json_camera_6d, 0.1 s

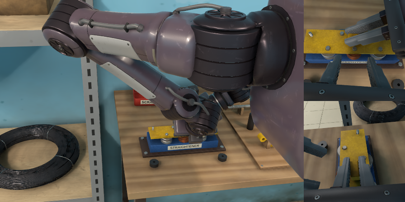R 94 76 1033, -83 54 16, -16 -50 85, 14. L 107 94 974, -9 27 96, 100 -2 10, 44. Base. Camera 656, 3 -87 -50
{"right": {"position": [0.094, 0.076, 1.033], "rotation": [-0.538, -0.678, -0.501, -0.160, -0.501, 0.850], "gripper": 0.014}, "left": {"position": [0.107, 0.094, 0.974], "rotation": [-0.045, -0.964, 0.262, 0.995, -0.020, 0.095], "gripper": 0.044}, "base": [0.000, 0.000, 0.000]}

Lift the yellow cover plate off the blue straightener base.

{"right": {"position": [0.094, 0.071, 1.029], "rotation": [-0.538, -0.679, -0.500, -0.160, -0.499, 0.851], "gripper": 0.000}, "left": {"position": [0.107, 0.094, 0.974], "rotation": [-0.044, -0.964, 0.262, 0.995, -0.020, 0.095], "gripper": 0.044}, "base": [0.000, 0.000, 0.000]}
